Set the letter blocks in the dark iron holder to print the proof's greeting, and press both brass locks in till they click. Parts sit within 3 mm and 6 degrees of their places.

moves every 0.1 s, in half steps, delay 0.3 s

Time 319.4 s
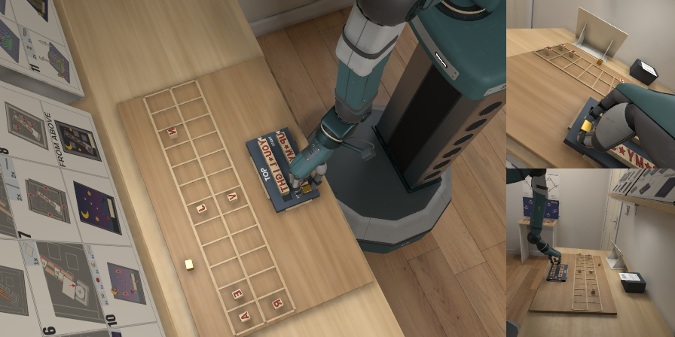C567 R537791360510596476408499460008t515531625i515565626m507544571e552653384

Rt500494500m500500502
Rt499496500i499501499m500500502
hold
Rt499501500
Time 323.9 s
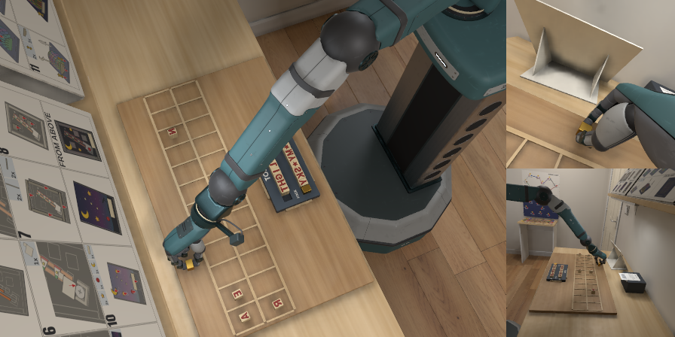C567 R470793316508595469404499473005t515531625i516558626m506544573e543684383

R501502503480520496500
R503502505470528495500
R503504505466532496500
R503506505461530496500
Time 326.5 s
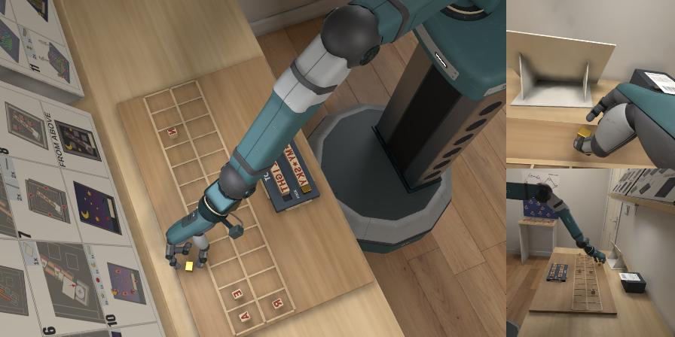C567 R470789315504587451400499490020t515523625i515570626m507544574e543680384

R502494492536446519500
R504494495533446523500
R504496495530446526500
R506496494529446528500
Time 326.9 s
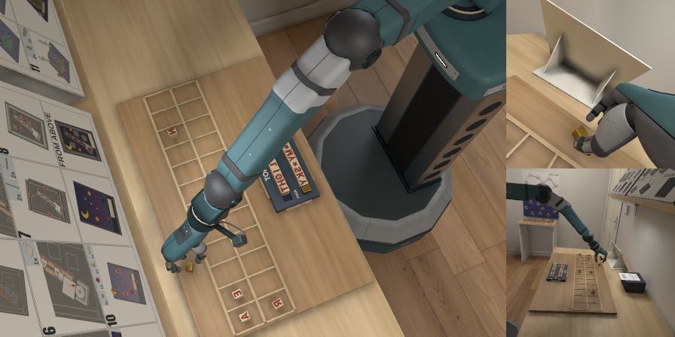C567 R470788315507599485411499455020t515523625i515571626m507544574e544682382

R508498494526446531500
R509498499522448536500
R508498500521448540500
R508500500518452543500
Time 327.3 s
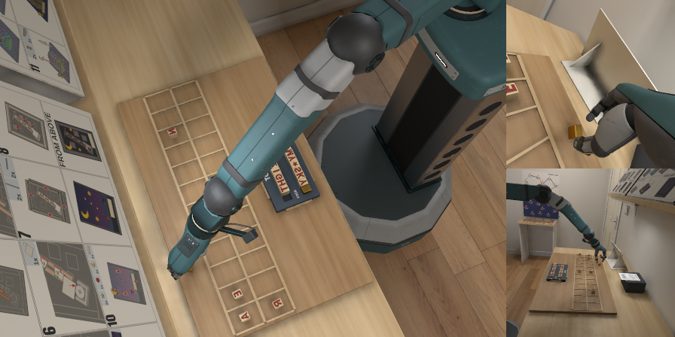C567 R470788315489599508436499423020t515523625i515571626m507544574e545682381

R510504501516456545500
R508504500511466539500
R506504502507476531500
R501504503503488518500
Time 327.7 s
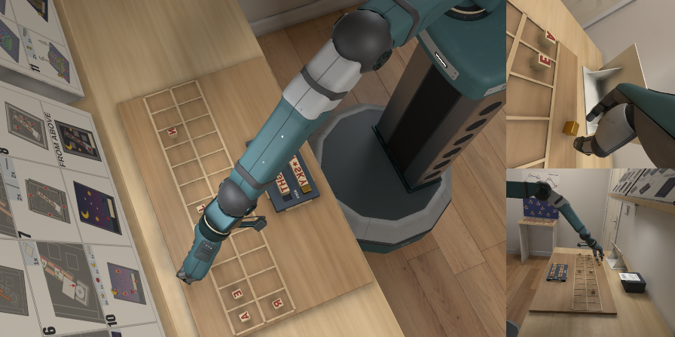C567 R471787315457589513470499405020t515523625i515571626m507544574e547678380

R499502502500496506500
hold
hold
R500514500501498504500
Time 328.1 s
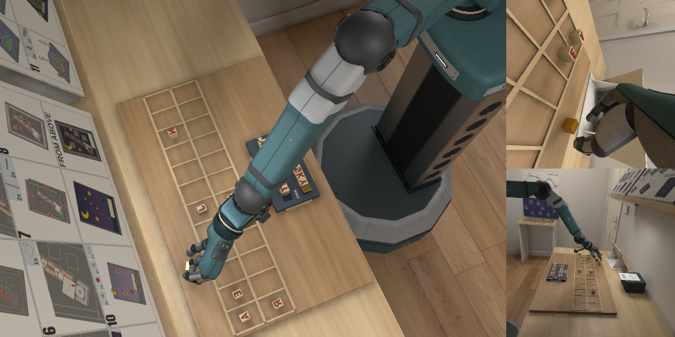C567 R471787315436576507489500401020t515523625i515571626m507544574e547678379

R502526501500496506500
R502530501
R500524500499498502500t500507500i500493500
R500512500
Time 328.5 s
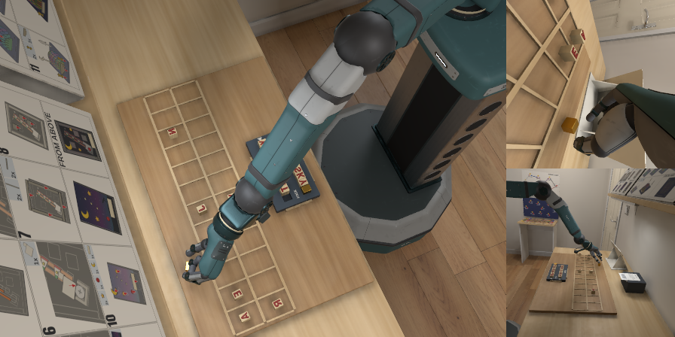C567 R471788315434575507490500401020t515523625i515571626m507544574e547679379

Rt500506500i500493500
R500498500500500500500t500505500i500493500
Rt500505500i501493500
Rt500502499i500496499
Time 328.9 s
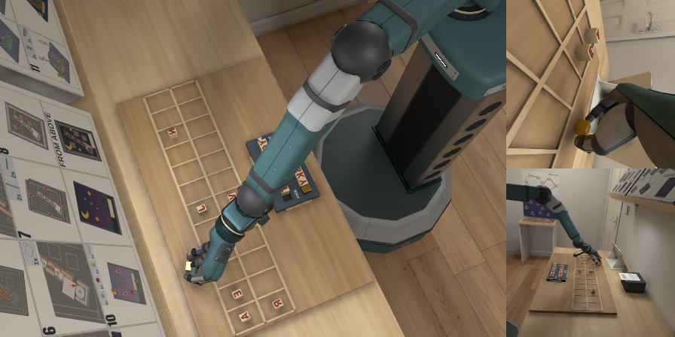C567 R471793315432574506491500400013t515527625i515566626m507544574e547684378

Rt501503498i501496498m500500499
R500502500m500500498
R500502500501502498500t500504499m500500497
R498498499497508489500
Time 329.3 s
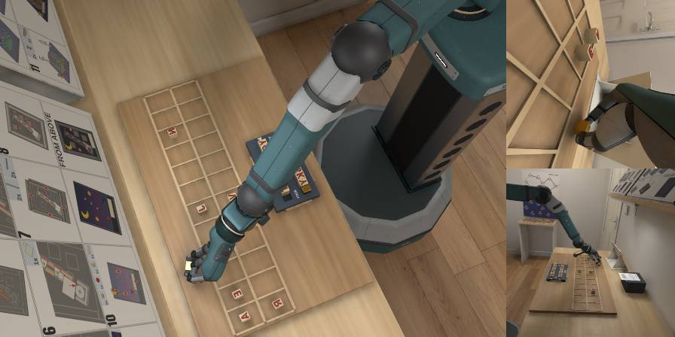C567 R471793315432574506491500400008t515530625i515561627m507544574e547683378

R496498499497516476500
R496498499495522467500
R496496499492528464500
R494496498490532465500
